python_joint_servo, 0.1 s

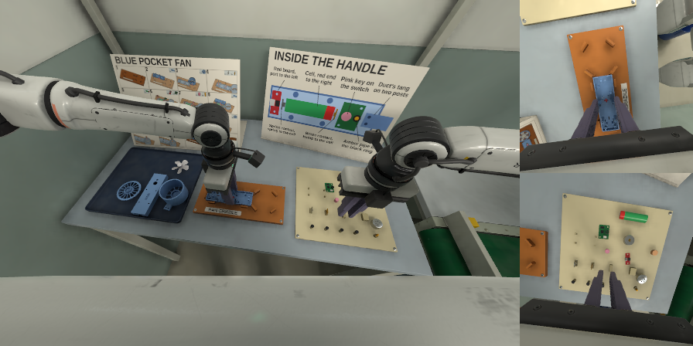R joints 92 62 -105 132 -98 80 -101, 326 -235 49, 0 0 -100, -14 -99 1, 16. L joints 94 28 -108 111 88 -73 -15, 389 86 29, 0 0 -100, -99 14 0, 37. Torso joints 342. Base. Head 0 55. Camera 142 0 494, 57 0 -82, 0 -100 0
right.servo_j([1.613, 1.084, -1.826, 2.312, -1.702, 1.403, -1.766])
right.gripper.move(0.016)
left.servo_j([1.645, 0.483, -1.891, 1.930, 1.532, -1.279, -0.268])
left.gripper.move(0.037)
torso.move(0.342)
base.move(0.000, 0.000, 0.000)
head.move(0.000, 0.960)

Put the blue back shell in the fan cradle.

left.servo_j([1.643, 0.483, -1.893, 1.930, 1.530, -1.278, -0.267])
left.gripper.move(0.077)
